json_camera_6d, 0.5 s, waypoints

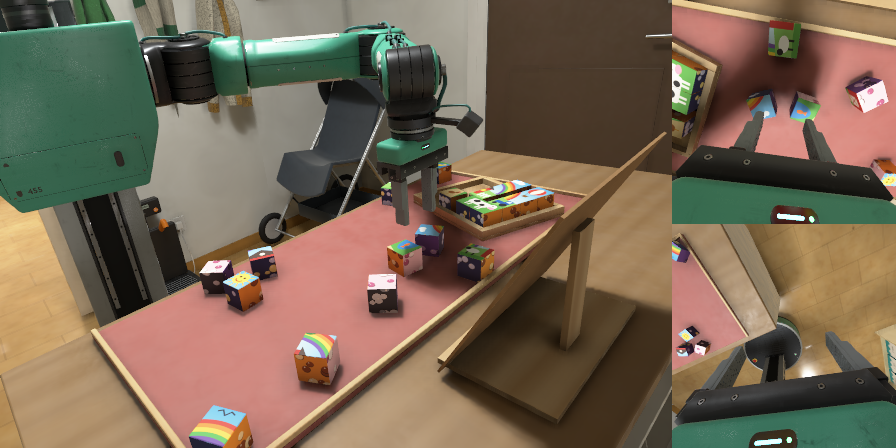R -491 -53 385, 11 91 41, -88 27 -38, 110. L 127 -22 720, 12 90 42, -75 36 -56, 54. Base. Camera 385, -11 -91 -41
{"right": {"position": [-0.491, -0.053, 0.385], "rotation": [0.459, 0.319, -0.829, -0.882, 0.274, -0.383], "gripper": 0.110}, "left": {"position": [0.127, -0.022, 0.720], "rotation": [0.655, 0.245, -0.715, -0.746, 0.360, -0.560], "gripper": 0.054}, "base": [0.000, 0.000, 0.000]}

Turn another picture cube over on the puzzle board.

{"right": {"position": [-0.492, -0.052, 0.384], "rotation": [0.459, 0.318, -0.830, -0.882, 0.276, -0.382], "gripper": 0.110}, "left": {"position": [0.063, 0.040, 0.624], "rotation": [-0.101, 0.423, -0.900, -0.988, 0.063, 0.141], "gripper": 0.054}, "base": [0.000, 0.000, 0.000]}
